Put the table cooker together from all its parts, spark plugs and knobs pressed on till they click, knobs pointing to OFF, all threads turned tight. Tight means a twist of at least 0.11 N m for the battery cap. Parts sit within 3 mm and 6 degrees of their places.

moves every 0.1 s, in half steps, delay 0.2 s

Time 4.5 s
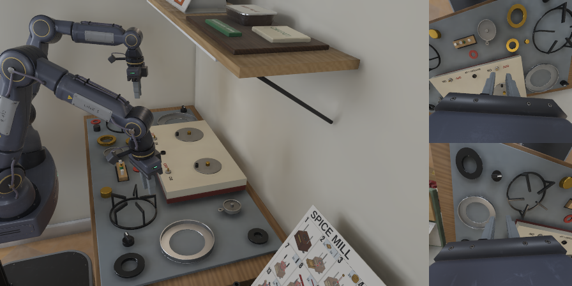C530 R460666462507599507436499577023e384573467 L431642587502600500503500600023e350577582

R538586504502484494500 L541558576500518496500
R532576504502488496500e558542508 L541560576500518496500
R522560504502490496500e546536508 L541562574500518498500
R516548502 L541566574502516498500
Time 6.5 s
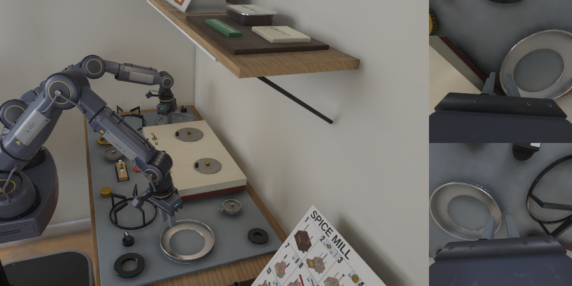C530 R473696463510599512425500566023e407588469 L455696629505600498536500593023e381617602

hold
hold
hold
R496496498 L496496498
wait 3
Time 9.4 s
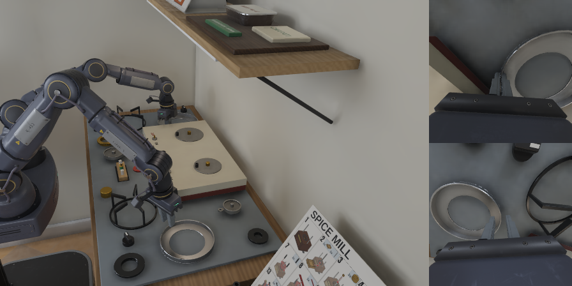C530 R472696463510599512425500566023e407588469 L455703629505600498536500593002e382620602

L498490500
L498480500
L498462500502500498500
L498448498
L498428498
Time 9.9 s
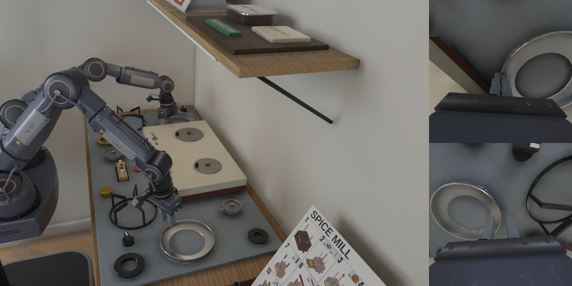C530 R472696463510599512425500566023e407588469 L455701629505600498536501593002e382620602

L500420494
L504426480
L510438462
L518450438
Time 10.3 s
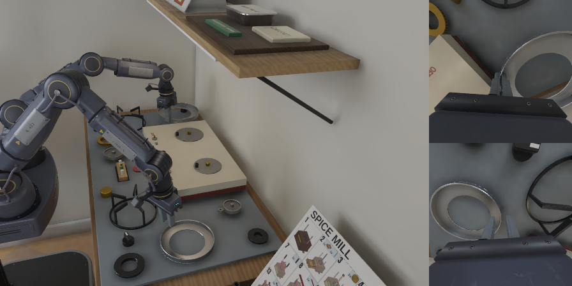C530 R472696463510599512425500566023e407588469 L455686628505600498536500593002e380614601

L521464420
L525478404
L527486400
L529490398
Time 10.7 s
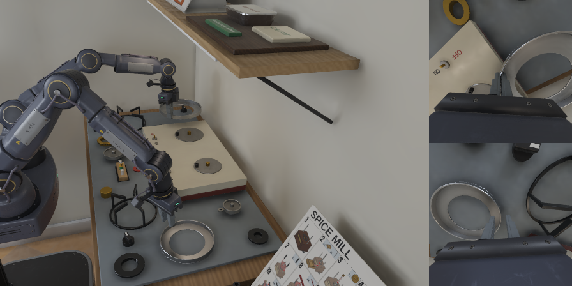C530 R472696463510599512425500566023e407588469 L459677614505600498536500593002e381608594

L531490398
L529492400
L527494402
L523498414
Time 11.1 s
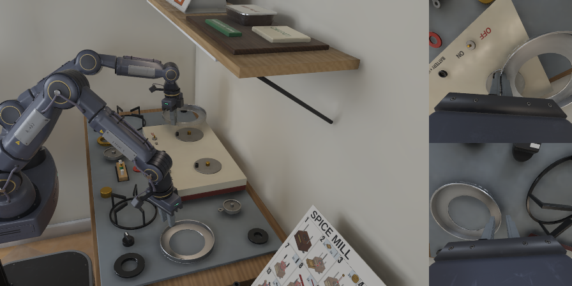C530 R472696463510599512425500566023e407588469 L466675593505600498536500593002e385606585

L519504428
L514510446
L510516460
L504516478
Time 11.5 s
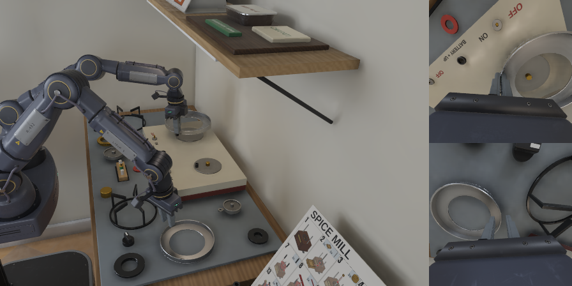C530 R472696463510599512425500566023e407588469 L471676575505600498536500593002e389608575

L500512490
L498506500
hold
hold
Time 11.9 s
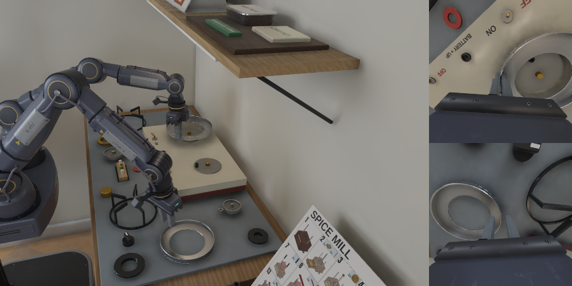C530 R472696463510599512425500566023e407588469 L472679571505600498536500593002e391610572

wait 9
R498502502 L496500504
R500508504 L494506504
R500516504 L494510504
R498520502 L496514502
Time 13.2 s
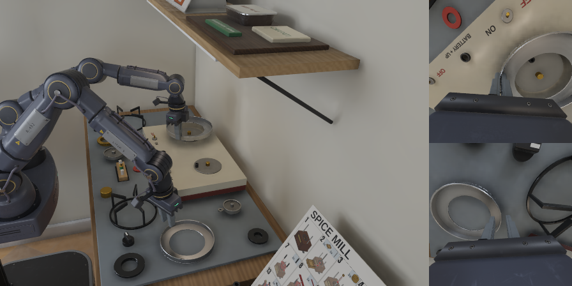C530 R472696463510599512425500566023e407588469 L472680571505600498536500593002e391610572

R498520500 L498514502
R498518500 L498516500
R498514500 L496514500
R498508500498500498477 L496512500
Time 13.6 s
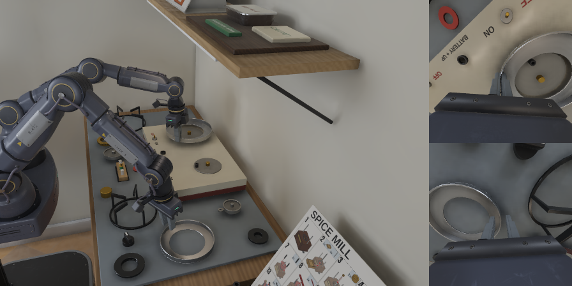C530 R473700463510599512425500566023e409590469 L472683572505600498536500593002e391611573

L498508502
L498504502
hold
L498498500
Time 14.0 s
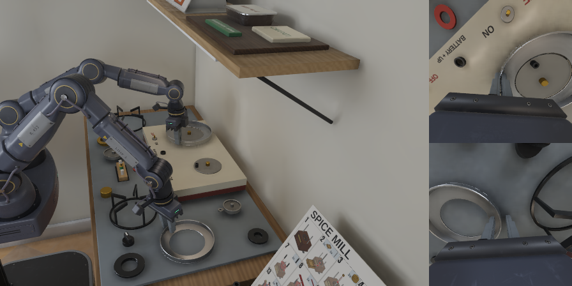C530 R473703463511599511425501566023e410591469 L471686572505600498536500593002e391611573

hold
hold
hold
L496498500500500500521
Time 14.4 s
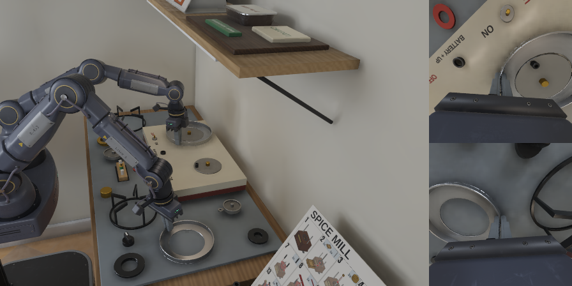C530 R473703463511599511425501566003e410591469 L472686572505600498536500593002e391612573

hold
hold
hold
hold
hold
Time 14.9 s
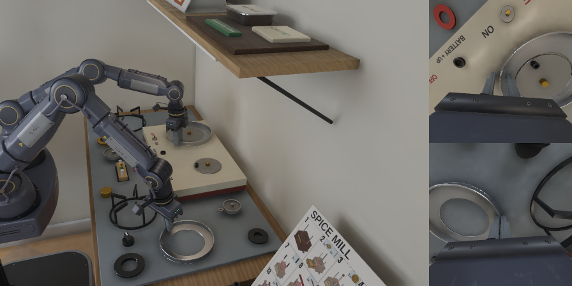C530 R473702463511599511425501566003e410591469 L471686572505600498536500593023e391612573

R498494500 L498494502
R498486500 L498486502
R498470502 L494472500500496498500
R498454502 L488458498500490498500
R500440514 L478456498500478498540
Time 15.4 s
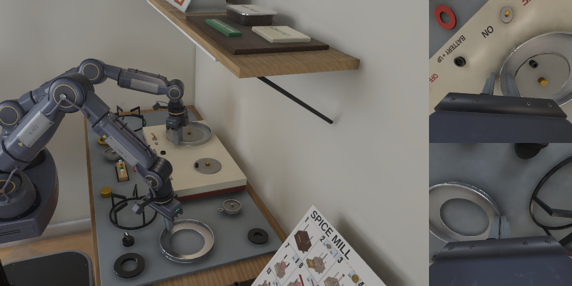C530 R473701463511599511425500566003e409590469 L472684572505600498535500594023e391611573

R504434532 L468466498500462496540
R508438556e478488532 L456478500500448494540
R509444576e482496544 L448486500500440494540
R513454592e488502548 L444494498500434494540
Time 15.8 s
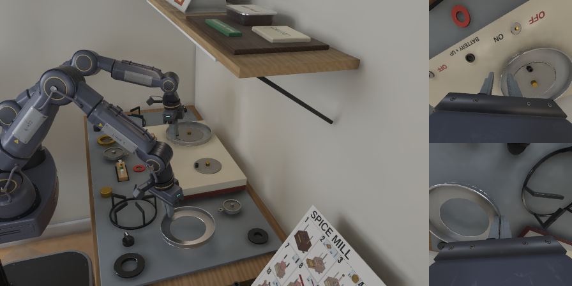C530 R473689468511599511425501566003e404586470 L467677571508600500515499599036e386603573

R515460602e494506550 L442498498500430494539
R515470604e500514550 L444502498500432494500
R515474608e502520552 L442504498502430494500
R515478606e506524552 L440506498502430494500
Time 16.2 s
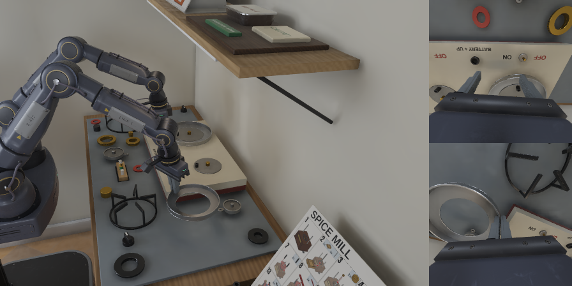C530 R477680487511599511425501566003e401585480 L455676571511599505468499595093e376591571

R515480604e508528552 L442504500504432496500
R515484604e512534550 L442506500504434496500
R515486608e514540550 L440506498504432496500
R515488604502500500500e518544548 L440504498506432498500
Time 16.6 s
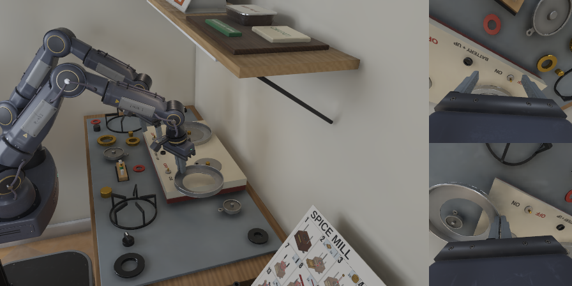C530 R480676510510599511425501566003e401590490 L443677571511599513426500567096e368583565

R515492604 L440506498506432498500
R515498598 L438508498506430498500
R511504584 L438506498506430500500
R510508568 L436506496506430500500
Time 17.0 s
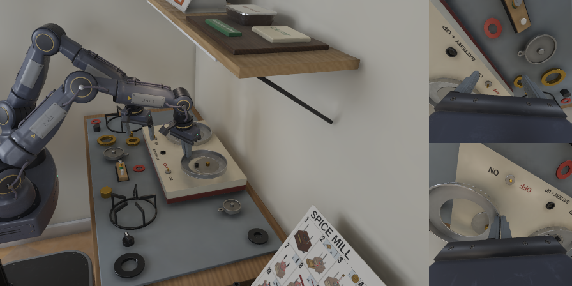C530 R484674532510599511425500566003e404599501 L431679570505598520403500524096e363579557

R508514548 L438508496508432502500
R504518532 L438510496508434502500
R500516518 L440512496506434502500
R500510506 L442516494504436502500
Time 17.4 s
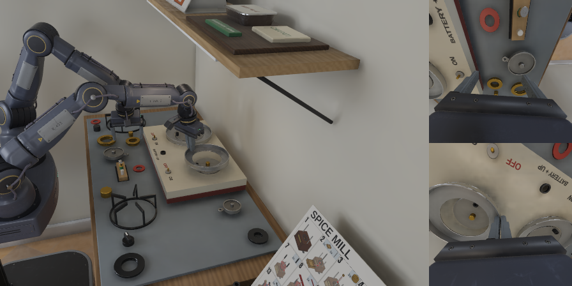C530 R486677545510599512425500566003e409609507 L418681570493597525404500473096e360577549

L448520494504444504500
L456526496504454504500
L466530496502464502500
L478528496502478502500
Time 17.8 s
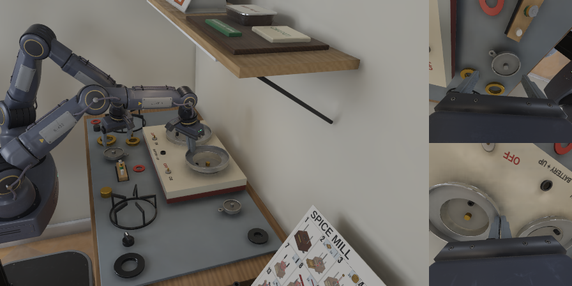C530 R487679547510599512425500566003e410612508 L407685569480596522424500435096e359578543

L488522498502488500500
L496512500500496500500
hold
L498500500
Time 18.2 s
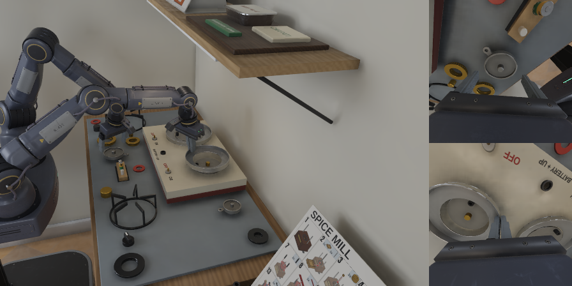C530 R487679547510599512425500566003e410612508 L403690568477595520435500424096e362580541

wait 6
L500498498
hold
hold
hold
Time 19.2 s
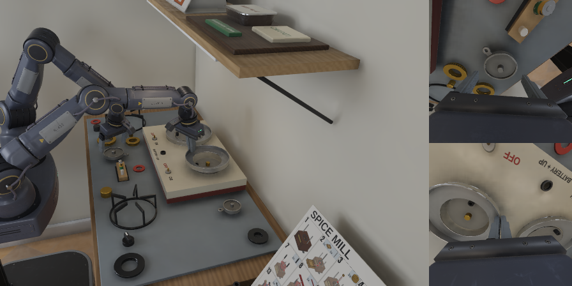C530 R487679547510599512425500566003e410612508 L403691569476595520435500424096e363580541

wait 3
R498502498498500498500 L500504498
R500506498 L502512496
R500510500498500498500 L502520496
R500514500 L502526498
R498516498 L500528498
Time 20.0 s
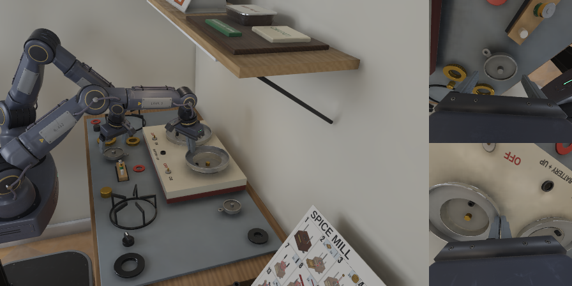C530 R487680547511599511425501566003e409612508 L404692568476595520435500424096e364581540

R498516498 L498524498
R498514500 L498518500
R498514500 L498510500500500500481
R498510498 L498504500
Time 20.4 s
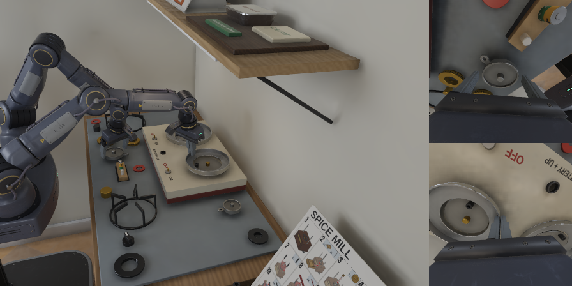C530 R487683547511599511425501566003e410613509 L404698568476595520435500424096e367584539

R498504498
hold
hold
hold
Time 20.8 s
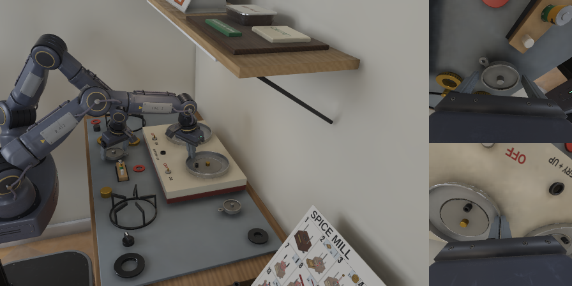C530 R487686547511599511425501566003e410614509 L404699568476595520435500424091e368584539

hold
L498498498500500498492
hold
hold
hold
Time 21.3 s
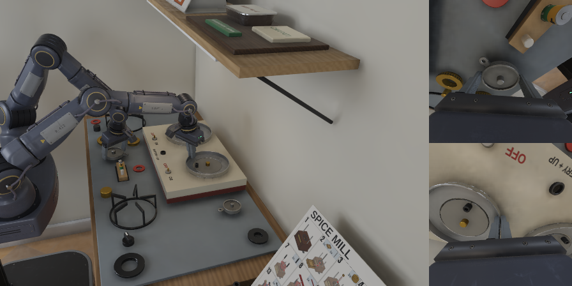C530 R487686547511599511425501566003e410614509 L404699568477595520435500424083e368584539

R498498498500500500520 L498490500
L498478500
R498498500 L500458500
L504442502500502500500e472478514
L514428508500516502500e468476520
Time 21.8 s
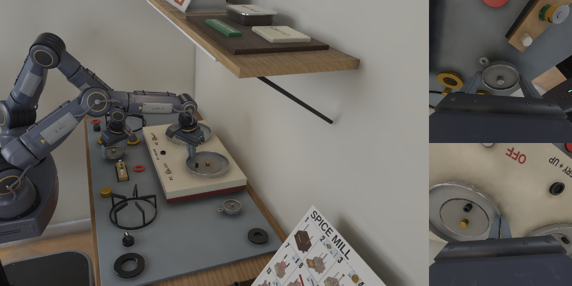C530 R487686547511599511425501566003e410614509 L404697568477595520435500424083e367583540

R498498498 L530426512500532500500e472480522
R498492498 L546436518502550500500
R498480498 L558452524502560500500
R500464498 L566462528500568500500
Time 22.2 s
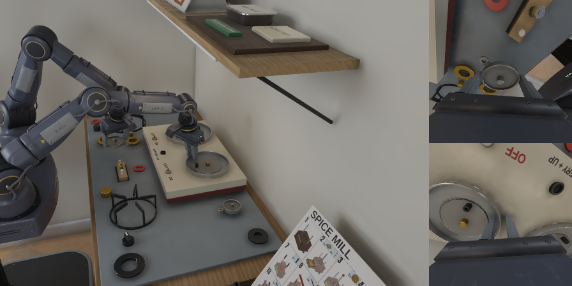C530 R487686547511599511425501566023e410614509 L408684569479595522426500433083e360578543

R502452492500502498540 L566472528500570500500
R512450476502506498540 L566478526500570500500
R524456458504512496540 L568482524500570500500
R538468436504518496540 L568486524500570498500
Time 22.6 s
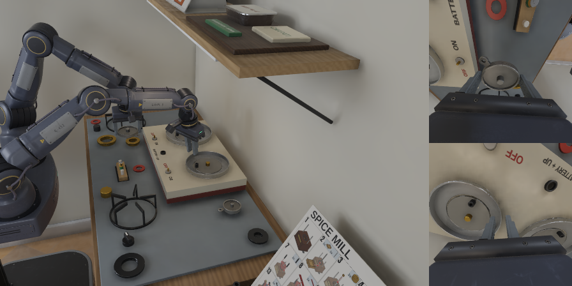C530 R488679546511599511425501566023e410612508 L421675575492595530403500474083e360577549

R547478420506524494536e516490470 L568488524500570498500
R555488408506528494500 L568490522500570498500
R557496408506528492500 L568492522500572500500
R559502406506528492500 L568494522500572500500
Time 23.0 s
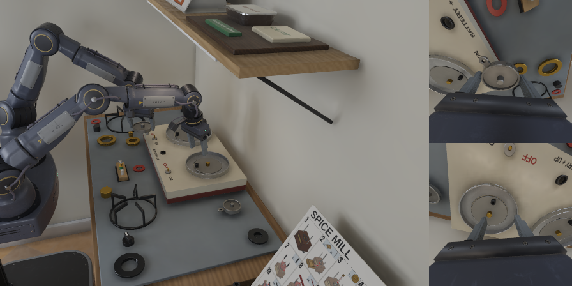C530 R495672534516598512434501575068e412608502 L435673580507595530403500525083e362578556

R557506408506528492500 L566494522500570500500
R559510406506528492500 L568494520500572498500
R557516408504526492500 L566496520500572498500
R553526412504524490500 L564496520500570500500
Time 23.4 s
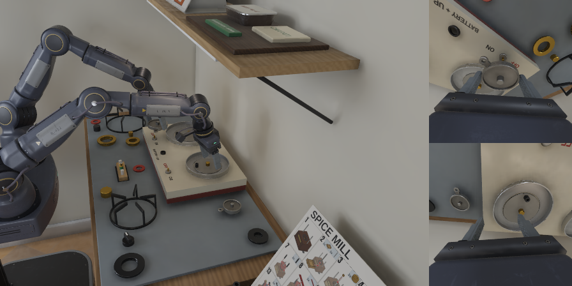C530 R508673515523596513451501587076e417609493 L450672585521595522428500569083e367582567

R549534418504524490500 L564496520500570500500
R540540434502520494500 L560498518500570498500
R530546448502516496500 L558500520500568498500
R518546466500510496500 L556502518502564498500
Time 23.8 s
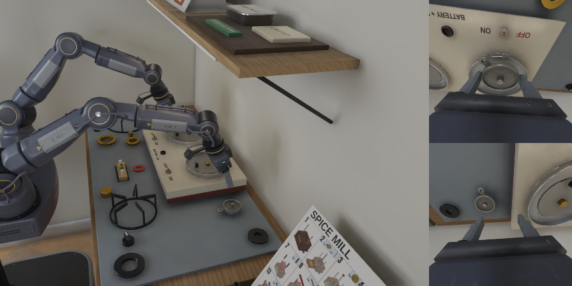C530 R519678496532594511468500595076e423613485 L465671589529595508472500596083e373590578

R508540480500506496500 L548506516502556500500
R502530494e508522506 L538508512500546500500
R500518496 L528510510500534498500
R498506500 L516510506500522498500
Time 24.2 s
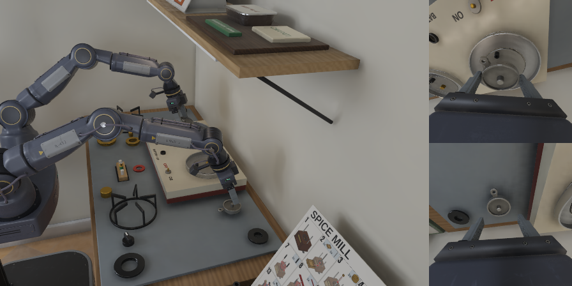C530 R524688488535593509476500597076e426619482 L477672593530595495517500598083e381603586

L506508502500512498500
L502504500
L498500500500502500500
L498498500
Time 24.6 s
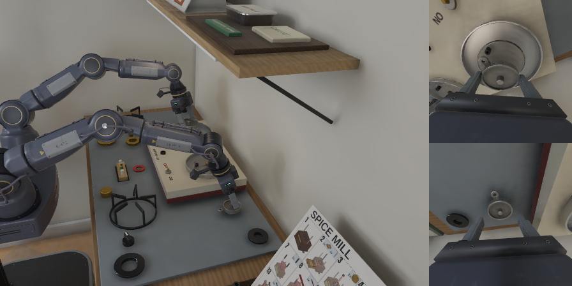C530 R525690488535593509476500597076e427621482 L481675595529595489535500594083e386612588

hold
hold
hold
hold
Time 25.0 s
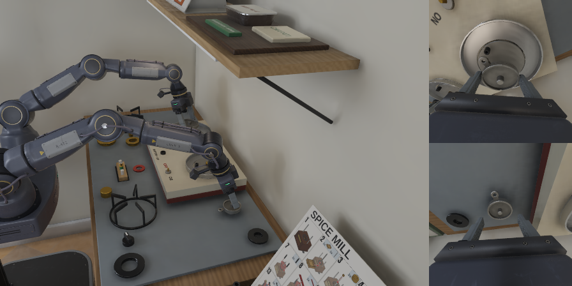C530 R525690488535593509476500597076e427621482 L481675595529595489536500593083e387613588

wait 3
R496504500 L496502500
R496510500 L496506500502500498500
R496518500500502500500 L496510500
R498524498 L496510500
R498528498 L496516500
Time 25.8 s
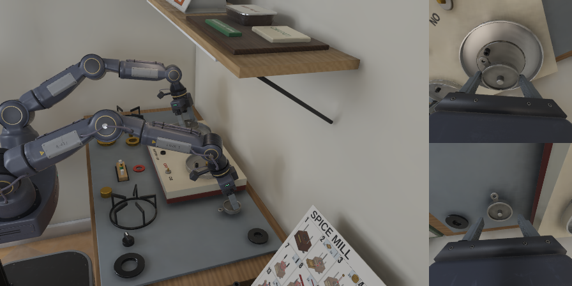C530 R525692488535593508476500597076e427621483 L481676595529595489536499593083e386612588

R498524498 L498518500
R496518500 L498516500
R496510500500500500481 L496512498
L496508498
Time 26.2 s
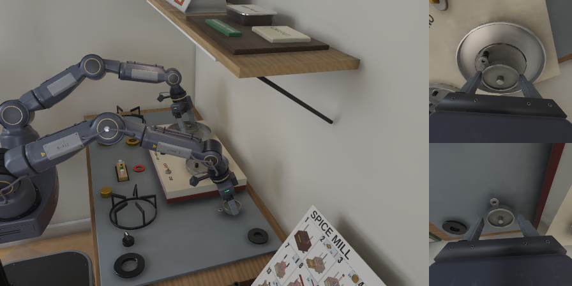C530 R525698488535593508477500597076e428623483 L481680595529595489536499593083e386613589

R498500500 L498504500
hold
hold
hold
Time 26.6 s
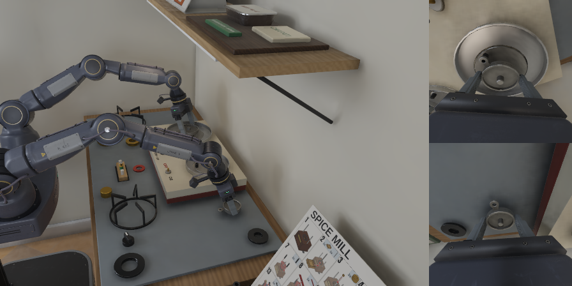C530 R524699488535593508477500597063e428624483 L481682595530595489536499593083e387613589

R498498500500500500493
R498498500500500500504
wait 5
R498490500 L496500500500500500513
R498480500
R498460500
R494442504
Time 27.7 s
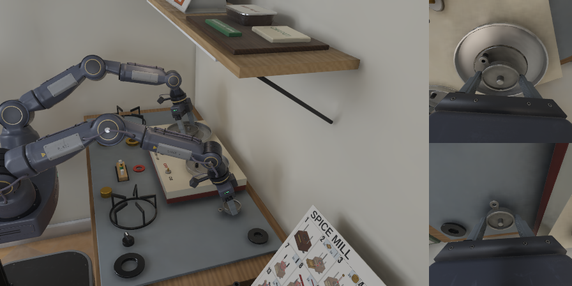C530 R525698488534594508477500597063e428624483 L481682595529595489536500593083e387613589

R488428518
R480422534500502500500 L498496500
R470428558500504500500 L498488498
R459438576500504500500 L496478500
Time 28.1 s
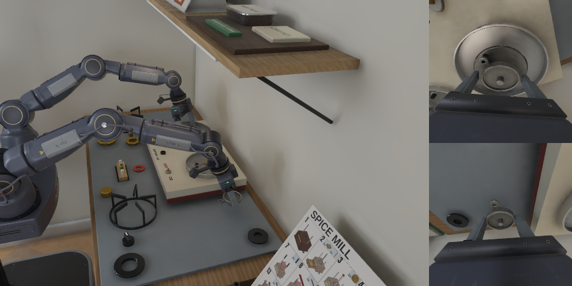C530 R524688489535593508477500597063e426619483 L481682595529595489536500593096e387613589

R453450590500504500500e460470556 L488466504500498500500
R451460592500504500500e460480560 L474458510500494500464
R449470596500504500500 L450460522500488502500
R449478594500506500500 L428464533502482506500
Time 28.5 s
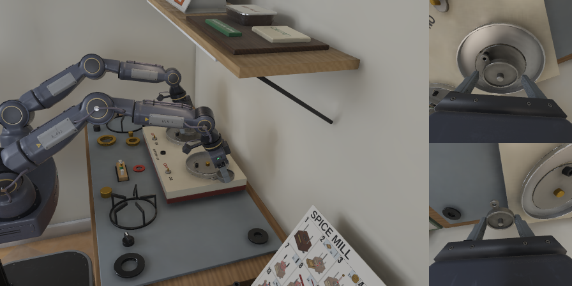C530 R517675504535593507479500598063e418610492 L480678595529595489535500594096e386611589

R455488586 L410472541502478508500
R463498574500504500500 L400476543502476508500
R472510556 L394480545502474508500
R478518538 L394482547502474508500
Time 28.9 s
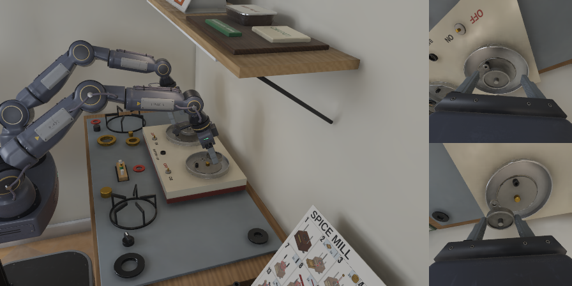C530 R507670524535593506483500599063e410607503 L467671602527596494524500597086e375598592

R488520520 L394486547500474510500
R494514508 L394488545500474510500
R498508500 L394488545500474508500
L392488547500474508500
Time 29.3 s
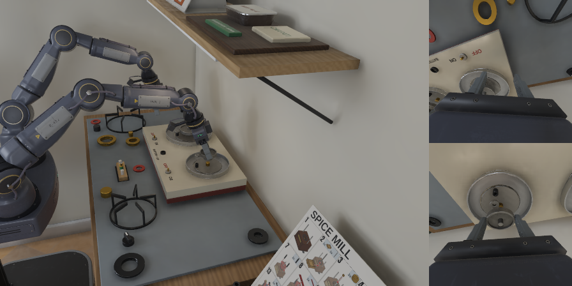C530 R503673533535593505484501599063e407608508 L445667612523597499505499600060e358586594

L392490545498474510500
L394494545498474510500
L394496545498474508500
L390498547498472508500
